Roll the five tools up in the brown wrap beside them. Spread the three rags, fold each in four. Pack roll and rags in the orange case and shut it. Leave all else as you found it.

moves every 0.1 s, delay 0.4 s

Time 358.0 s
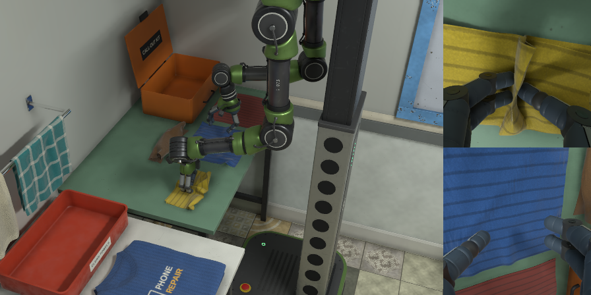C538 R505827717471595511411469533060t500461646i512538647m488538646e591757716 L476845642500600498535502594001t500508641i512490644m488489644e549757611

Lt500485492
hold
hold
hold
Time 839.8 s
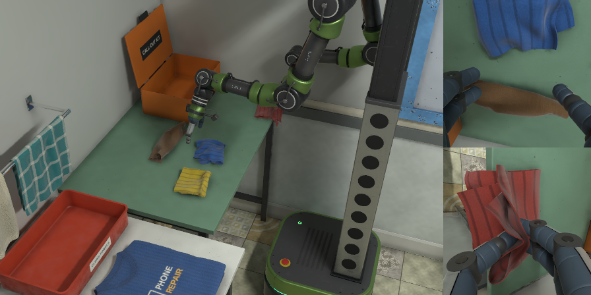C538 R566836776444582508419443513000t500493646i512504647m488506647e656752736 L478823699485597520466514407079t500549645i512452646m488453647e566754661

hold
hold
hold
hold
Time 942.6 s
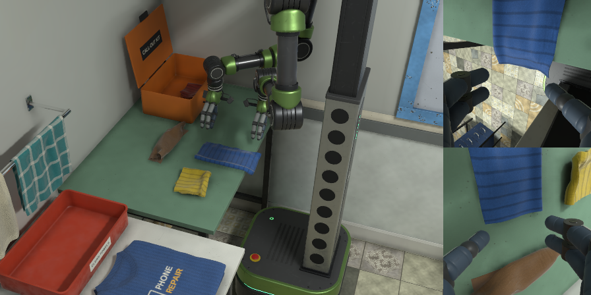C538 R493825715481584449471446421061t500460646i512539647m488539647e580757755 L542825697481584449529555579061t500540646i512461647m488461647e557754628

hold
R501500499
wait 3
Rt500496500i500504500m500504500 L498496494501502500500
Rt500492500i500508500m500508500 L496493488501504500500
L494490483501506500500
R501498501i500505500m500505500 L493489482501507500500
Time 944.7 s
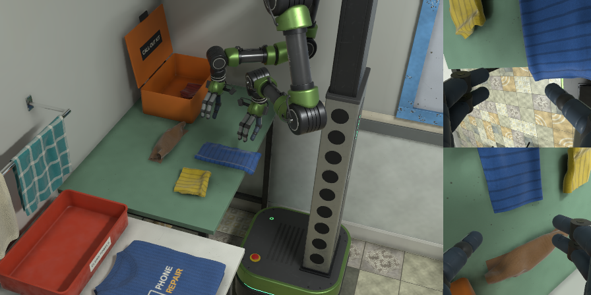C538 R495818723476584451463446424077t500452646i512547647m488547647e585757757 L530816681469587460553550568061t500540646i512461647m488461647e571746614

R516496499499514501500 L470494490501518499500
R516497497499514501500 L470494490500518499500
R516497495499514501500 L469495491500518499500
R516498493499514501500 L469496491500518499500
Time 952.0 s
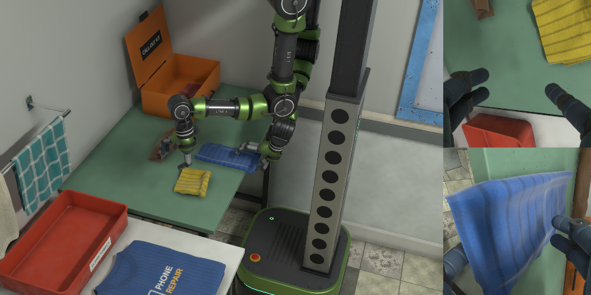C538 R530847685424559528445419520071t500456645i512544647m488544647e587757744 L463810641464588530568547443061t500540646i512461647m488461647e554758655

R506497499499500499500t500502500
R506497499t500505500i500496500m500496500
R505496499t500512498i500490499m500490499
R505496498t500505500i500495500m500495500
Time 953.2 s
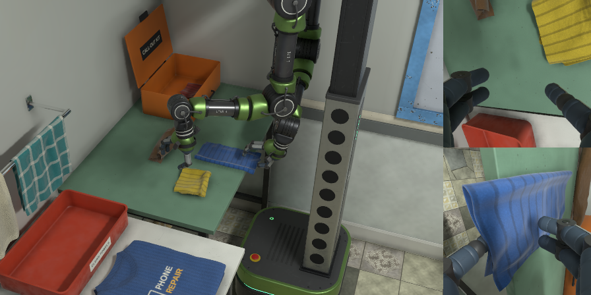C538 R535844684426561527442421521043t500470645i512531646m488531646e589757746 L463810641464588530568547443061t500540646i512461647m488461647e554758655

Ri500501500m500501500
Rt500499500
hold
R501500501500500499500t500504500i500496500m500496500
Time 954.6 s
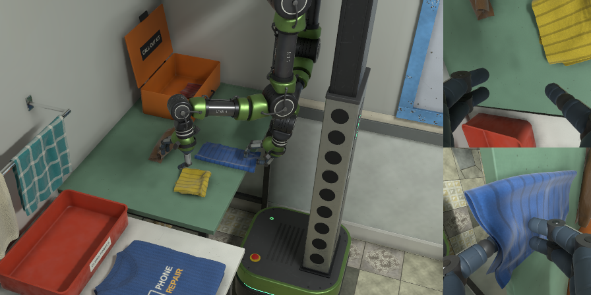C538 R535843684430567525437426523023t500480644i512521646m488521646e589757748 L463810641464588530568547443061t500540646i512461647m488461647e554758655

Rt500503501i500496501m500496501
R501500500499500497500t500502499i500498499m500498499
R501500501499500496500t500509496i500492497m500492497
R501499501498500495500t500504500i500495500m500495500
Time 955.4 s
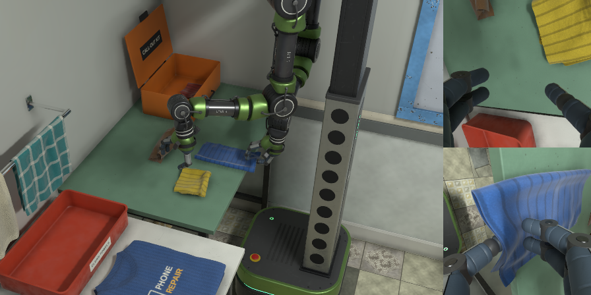C538 R535843683438575523430433526006t500489643i512512645m488512645e588757749 L463810641464588530568547443061t500540646i512461647m488461647e554758655

Rt500505500i500495500m500495500
Rt500505500i500494500m500494500
Ri500493499m500493499
Rt500503498i500494498m500494498
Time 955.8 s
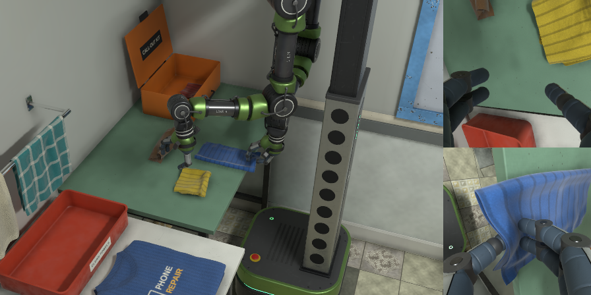C538 R536844683440577522428436526002t500490646i512509647m488509647e588757749 L463810641464588530568547443061t500540646i512461647m488461647e554758655

Rt500513494i500489495m500489495
Rt500521489i500483492m500484492
Rt500525486i500481490m500481490
Rt500524487
hold
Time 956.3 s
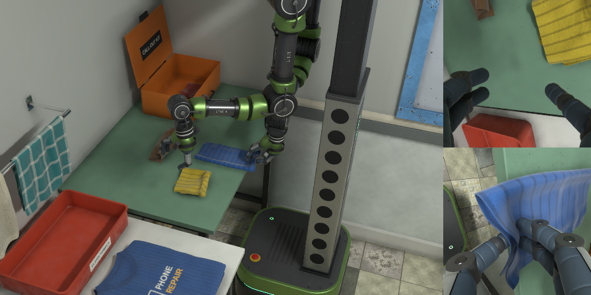C538 R536844683440577522428436526000t500491647i512507648m488506648e588757749 L463810641464588530568547443061t500540646i512461647m488461647e554758655

R502498501
R502494502
R503489503500500499500
R503485504
R504483504
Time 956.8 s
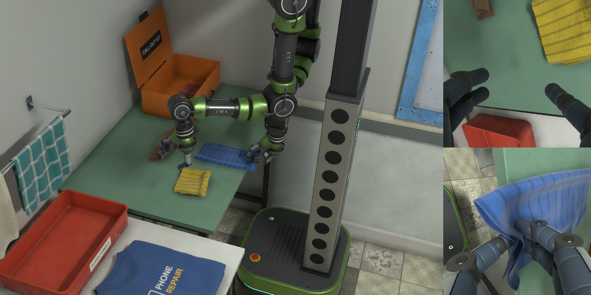C538 R536844683440577522428436526000t500493646i512505647m488505647e588757749 L463810641464588530568547443061t500540646i512461647m488461647e554758655

R504482505
R504481505
R505481507500501499500
R506480507
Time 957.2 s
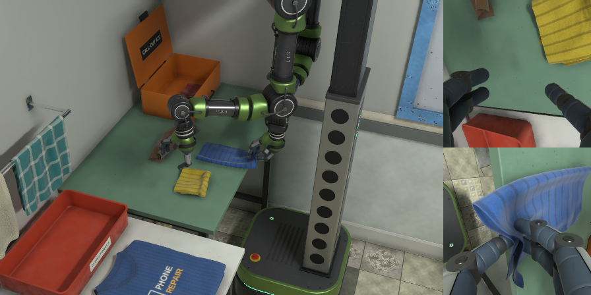C538 R537840684440577522427437526000t500493646i512505647m488505647e589757751 L463810641464588530568547443061t500540646i512461647m488461647e554758655

R507480508
R507480509500500500500
R508480509
R509480510500500499500
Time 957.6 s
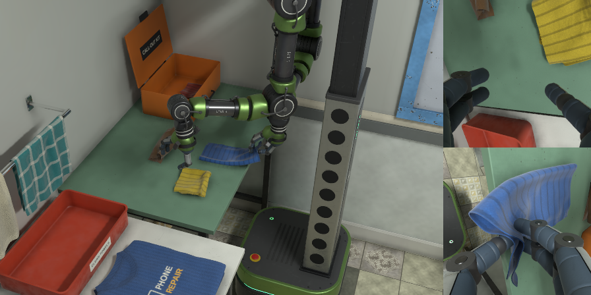C538 R538832686441578522427437527000t500493646i512505647m488505647e591758756 L463810641464588530568547443061t500540646i512461647m488461647e554758655

R509479511
R509479511
R509479511500500500500
R510478510
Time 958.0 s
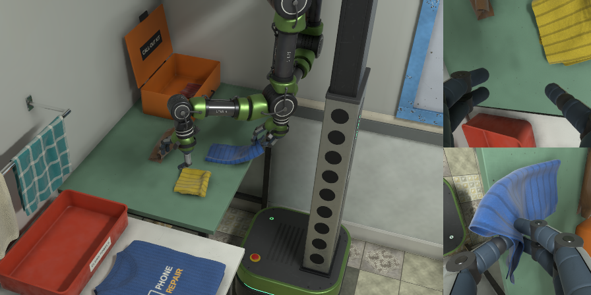C538 R540826689442578522427438527000t500493646i512505647m488505647e593758759 L463810641464588530568547443061t500540646i512461647m488461647e554758655

R510478510
R510478509
R510478509500500501500
R510478508501500502500
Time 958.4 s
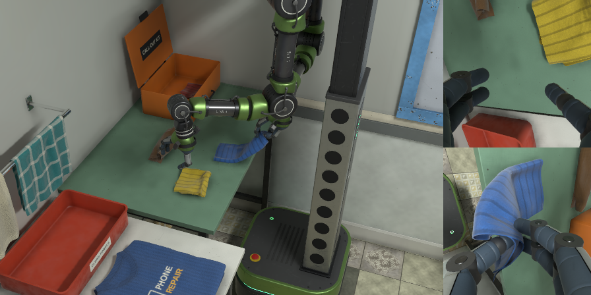C538 R543819692442579521426438527000t500493646i512505647m488505647e595758764 L463810641464588530568547443061t500540646i512461647m488461647e554758655

R510478508501500503500
R510479507501500503500
R510479507501501503500
R509479505501500503500
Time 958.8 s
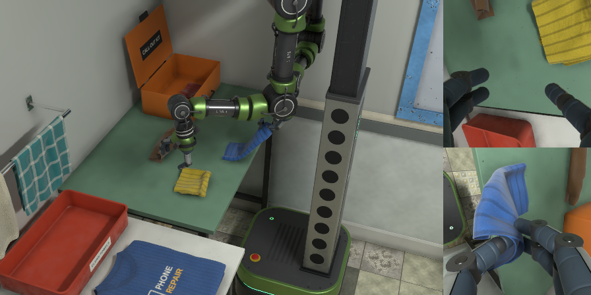C538 R547810696442578521427438527000t500493646i512505647m488505647e596757770 L463810641464588530568547443061t500540646i512461647m488461647e554758655

R508480504502500503500
R507480502501500503500
R506480501501500503500
R506481500501500503500
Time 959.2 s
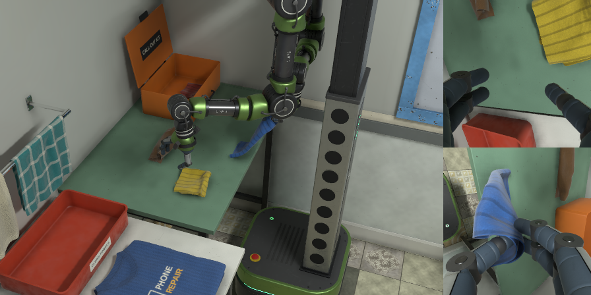C538 R550803698439576522429435527000t500493646i512505647m488505647e597757772 L463810641464588530568547443061t500540646i512461647m488461647e554758655

R505482500502501504500
R505482500502501504500
R505483499501500504500
R504486499501500503500
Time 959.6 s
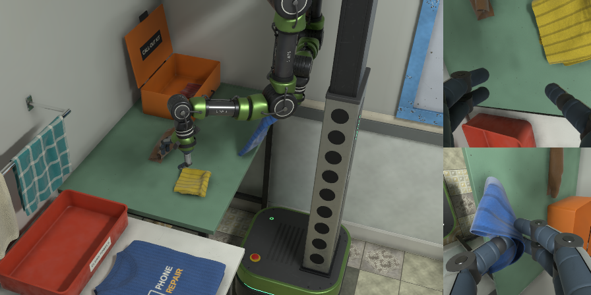C538 R552796699437574523431433525000t500493646i512505647m488505647e596757773 L463810641464588530568547443061t500540646i512461647m488461647e554758655

R503491500
hold
hold
hold
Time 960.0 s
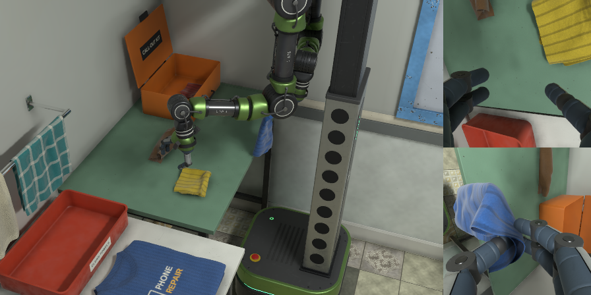C538 R553790698433570524434429524000t500493646i512505647m488505647e595757772 L463810641464588530568547443061t500540646i512461647m488461647e554758655

hold
hold
hold
hold
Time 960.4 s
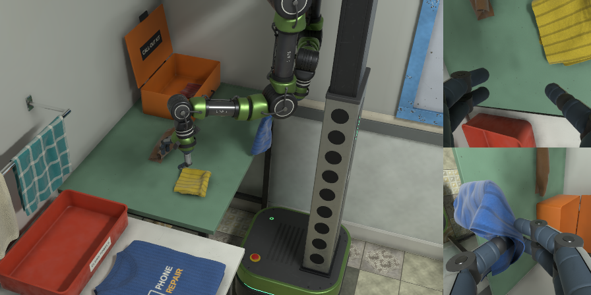C538 R554789698433570525435428524000t500493646i512505647m488505647e595757771 L463810641464588530568547443061t500540646i512461647m488461647e554758655

hold
hold
hold
hold
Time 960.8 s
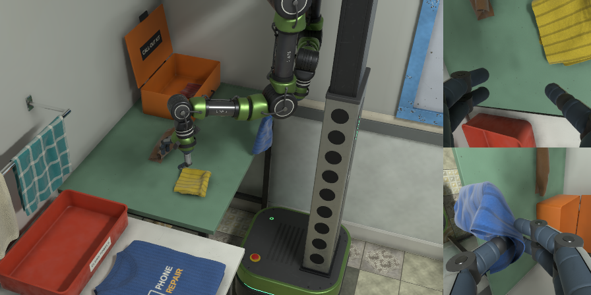C538 R554789698433570525435428524000t500493646i512505647m488505647e595757771 L463810641464588530568547443061t500540646i512461647m488461647e554758655

hold
hold
hold
hold
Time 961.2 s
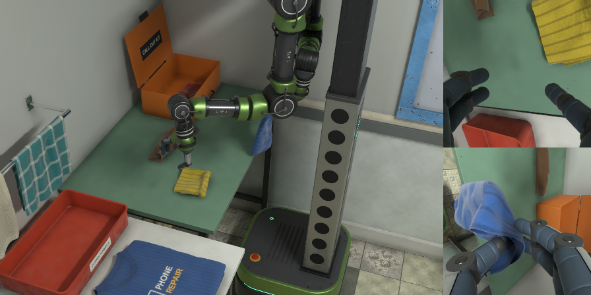C538 R554789698433570525435428524000t500493646i512505647m488505647e595757771 L463810641464588530568547443061t500540646i512461647m488461647e554758655

hold
hold
hold
hold
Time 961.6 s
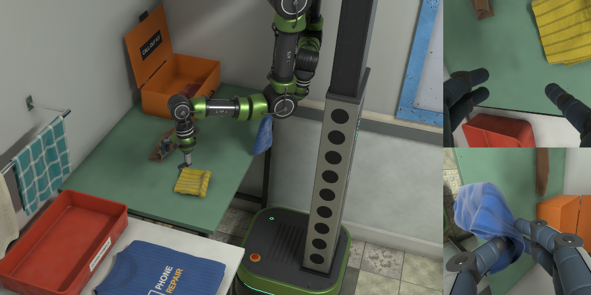C538 R554789698433570525435428524000t500493646i512505647m488505647e595757771 L463810641464588530568547443061t500540646i512461647m488461647e554758655

hold
hold
hold
hold
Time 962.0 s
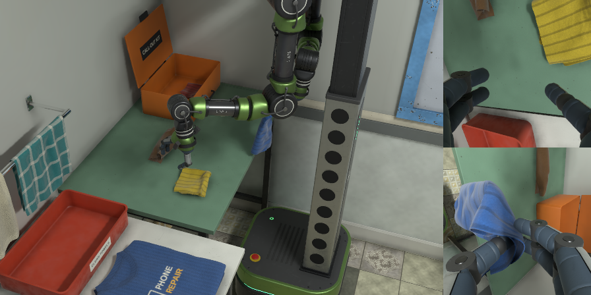C538 R554789698433570525435428524000t500493646i512505647m488505647e595757771 L463810641464588530568547443061t500540646i512461647m488461647e554758655

hold
hold
hold
hold
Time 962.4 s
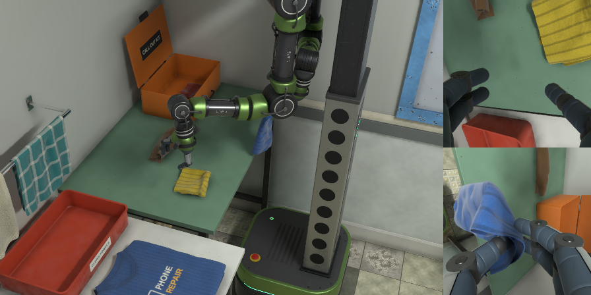C538 R554789698433570525435428524000t500493646i512505647m488505647e595757771 L463810641464588530568547443061t500540646i512461647m488461647e554758655

hold
hold
hold
hold
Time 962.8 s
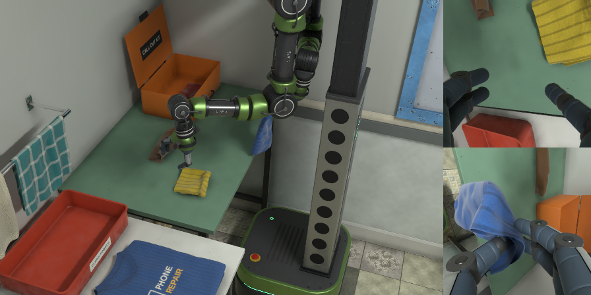C538 R554789698433570525435428524000t500493646i512505647m488505647e595757771 L463810641464588530568547443061t500540646i512461647m488461647e554758655

hold
hold
hold
hold
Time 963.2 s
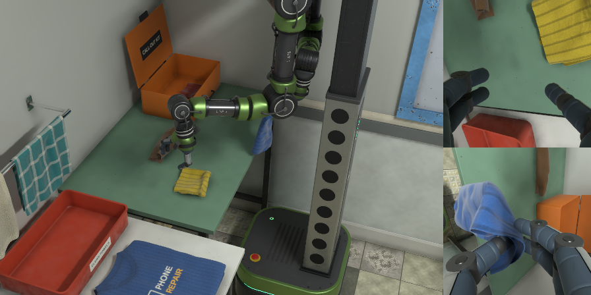C538 R554789698433570525435428524000t500493646i512505647m488505647e595757771 L463810641464588530568547443061t500540646i512461647m488461647e554758655

hold
hold
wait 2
R504501499
R508502498
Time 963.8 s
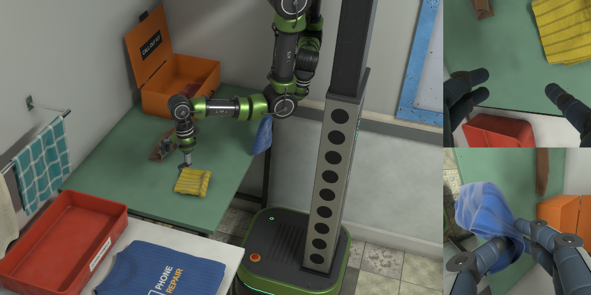C538 R554789698433570525435428524000t500493646i512505647m488505647e595757771 L463810641464588530568547443061t500540646i512461647m488461647e554758655

R511504497
R511505496499500499500
R509507497
R507508498
R505511499500500499500
R504514500500500498500
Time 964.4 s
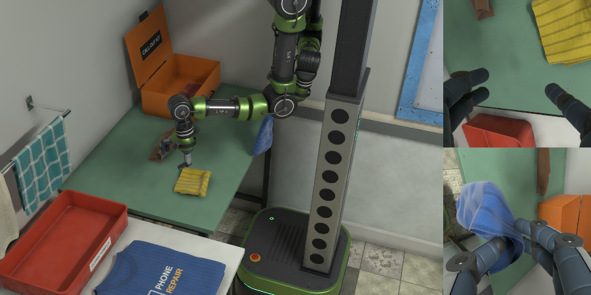C538 R556789698433570525435428524000t500493646i512505647m488505647e594757771 L463810641464588530568547443061t500540646i512461647m488461647e554758655

R503515500
R501514500499500498500
R498512501
R495509503499500498500
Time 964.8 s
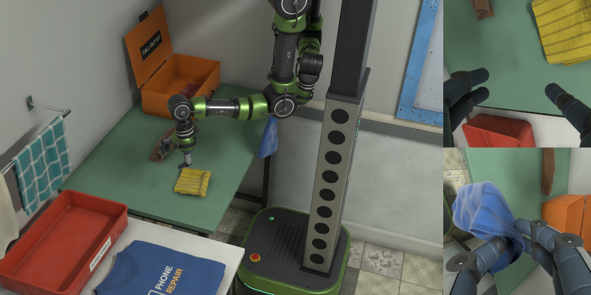C538 R558792697433571525434429525000t500493646i512505647m488505647e594757771 L463810641464588530568547443061t500540646i512461647m488461647e554758655

R491507505
R487506506499500498500
R485504506499500498500
R485503506
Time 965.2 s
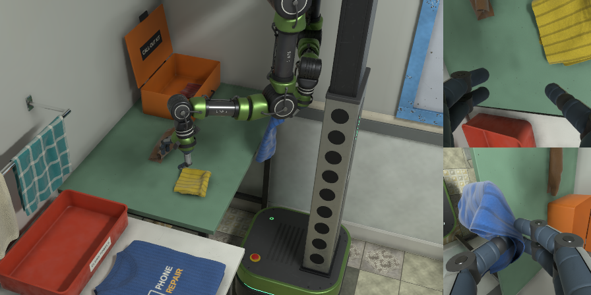C538 R558797696435572524432431525000t500493646i512505647m488505647e594757772 L463810641464588530568547443061t500540646i512461647m488461647e554758655

R486502505499499499500
R487501505499500499500
R488501505499500499500
R488500505500500499500
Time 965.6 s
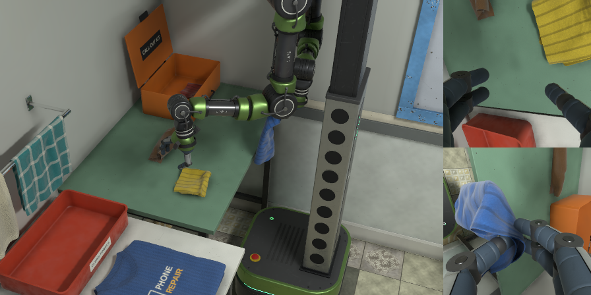C538 R554800698437574524431433526000t500493646i512505647m488505647e596757773 L463810641464588530568547443061t500540646i512461647m488461647e554758655

R489500505500500499500
R489500504500500499500
R490500504
R491500503
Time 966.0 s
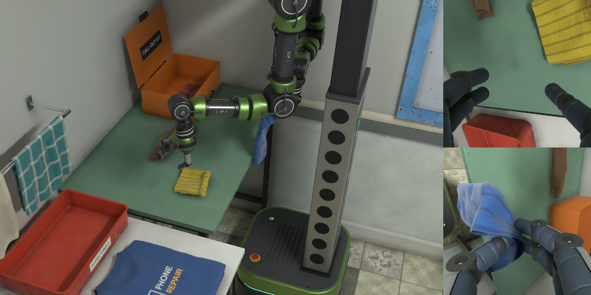C538 R548801700438576523429434526000t500493646i512505647m488505647e598756774 L463810641464588530568547443061t500540646i512461647m488461647e554758655

hold
hold
hold
hold
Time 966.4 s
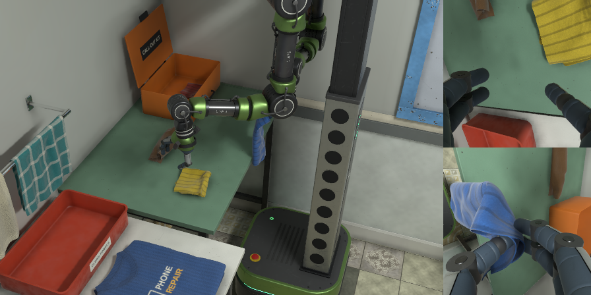C538 R545801702439576523428435526000t500493646i512505647m488505647e598756773 L463810641464588530568547443061t500540646i512461647m488461647e554758655

hold
R501500501
hold
R499500502499500499500
R495500502
R492501503499500498500
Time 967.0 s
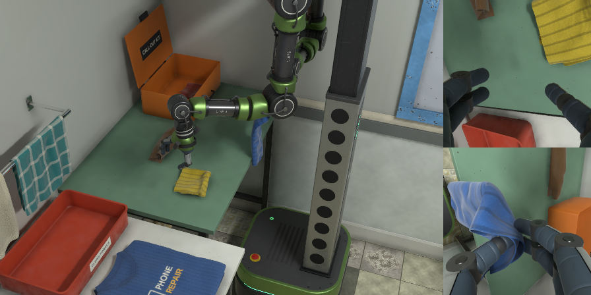C538 R543801702439576523428435526000t500493646i512505647m488505647e599757773 L463810641464588530568547443061t500540646i512461647m488461647e554758655

R490501504
R489502505500500498500
R488502505
R487503505499500498500
R487503505
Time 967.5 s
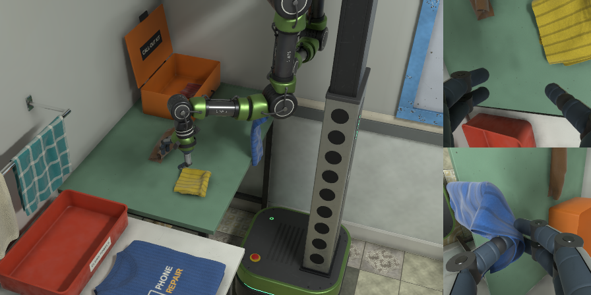C538 R541801703440577522428437527000t500493646i512505647m488505647e599756773 L463810641464588530568547443061t500540646i512461647m488461647e554758655

R487503506499500498500
R487504506
R486505506499500498500
R486506505
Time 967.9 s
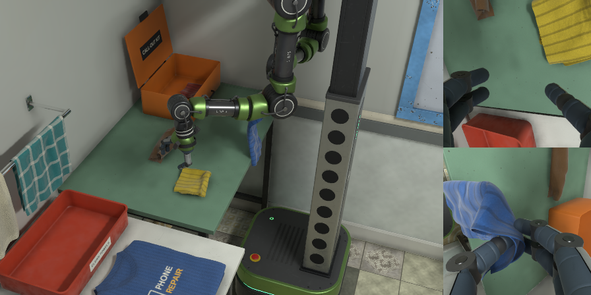C538 R536802705443579521426439527000t500493646i512505647m488505647e600757771 L463810641464588530568547443061t500540646i512461647m488461647e554758655

R486506505499500498500
R486506505
R486507506499500498500
R486508506
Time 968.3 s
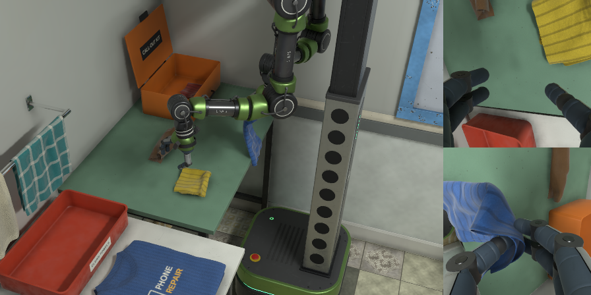C538 R532804706444580521425440528000t500493646i512505647m488505647e600757769 L463810641464588530568547443061t500540646i512461647m488461647e554758655

R486509506
R487509505500500499500
R487509505
R486510505500500499500
